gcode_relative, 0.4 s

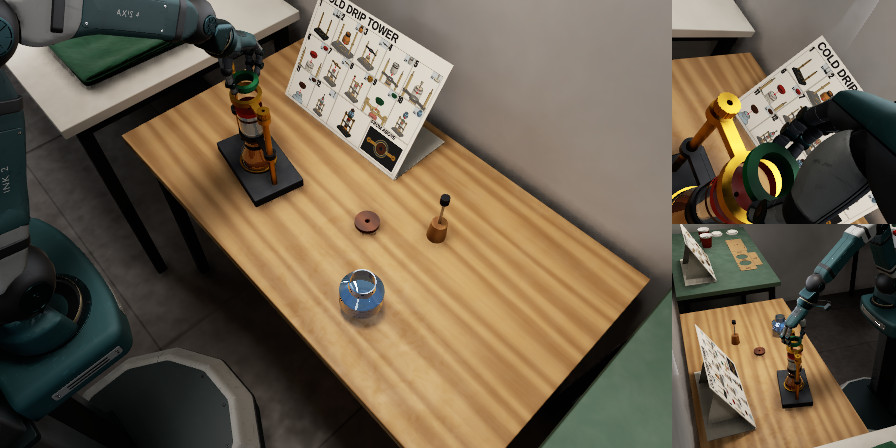R 600 187 276, 0 0 -100, 95 31 0, 53, tips 15 13 124, 24 81 125, 6 81 125. Base. Camera 155 -549 966, 39 41 -82, 72 -69 0

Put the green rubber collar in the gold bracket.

G91 G1 X-1.8 Y-0.8 Z-16.0 A0.0 B0.0 C0.0 S38.0
M100 (thumb) 1.2 0.9 0.6
M100 (index) -1.2 0.0 -0.2
